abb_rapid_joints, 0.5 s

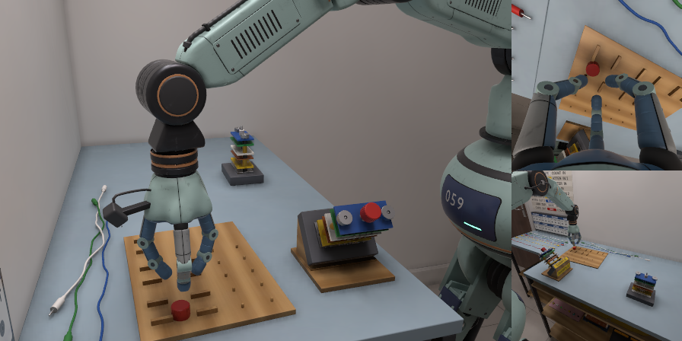R joints -8 63 56 -1 58 100, 655 97 73, -1 0 -100, -3 -100 0, 32, tips 0 -24 147, 20 12 146, -21 12 147. Torso joints 320. Base. Camera 708 654 405, -26 -91 -32, -96 28 0
MoveAbsJ [-8.3,63.0,56.0,-0.7,57.5,100.1], vmax, fine, tool0;
g_MoveTo 32.1;
Set_thumb [0.0,-24.1,146.9];
Set_index [20.4,11.7,146.4];
Set_middle [-21.2,12.1,146.8];
Set_torso [320.3];
Set_base [0.0,0.0,0.0];

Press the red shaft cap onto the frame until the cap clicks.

MoveAbsJ [-9.2,66.1,52.9,-0.5,57.0,100.3], vmax, fine, tool0;
g_MoveTo 31.7;
Set_thumb [0.0,-23.7,146.8];
Set_index [20.6,11.7,146.4];
Set_middle [-21.3,12.2,146.8];
Set_base [0.1,0.0,0.0];
